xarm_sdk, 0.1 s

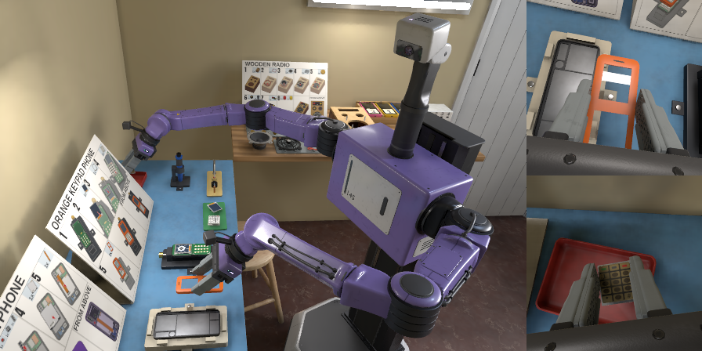R 647 -651 66, 64 -8 -76, -13 -99 0, 33. L 615 -22 107, 63 -27 -73, -39 -92 1, 47. Base. Camera 829 585 848, -43 -71 -56, -87 48 7
right.set_servo_cartesian([646.7, -650.8, 66.2, 179.9, -40.1, -7.4])
right.set_gripper_position(302)
left.set_servo_cartesian([614.9, -21.6, 107.1, 179.6, -42.9, -22.7])
left.set_gripper_position(424)
base.move(0.0, 0.0, 0.0)

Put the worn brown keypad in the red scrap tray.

right.set_servo_cartesian([647.5, -650.7, 62.2, 179.9, -40.1, -6.9])
right.set_gripper_position(278)
left.set_servo_cartesian([615.1, -21.5, 107.2, 179.6, -42.9, -22.7])
left.set_gripper_position(344)
base.move(0.1, 0.0, 0.0)
